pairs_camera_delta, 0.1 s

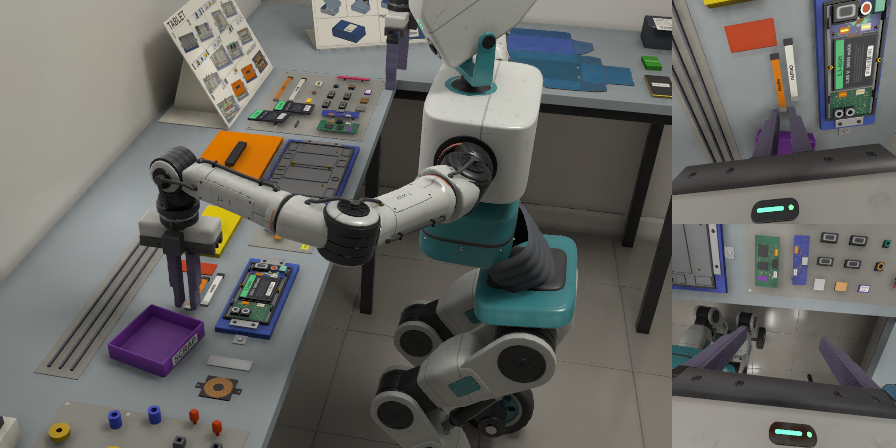R 150 -370 2002, -2 84 54, 26 -51 82, 128. L -261 132 1421, -2 85 53, 98 12 -16, 17. Base. Camera 1726, 2 -84 -54

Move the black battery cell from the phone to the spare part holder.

R: position x=+0 y=+0 z=+0 | L: position x=+10 y=-19 z=-8 rotation rx=+0.1 ry=-1.3 rz=-0.8 grip=+40 | base forward=+0 left=+0 turn_left=+0.0
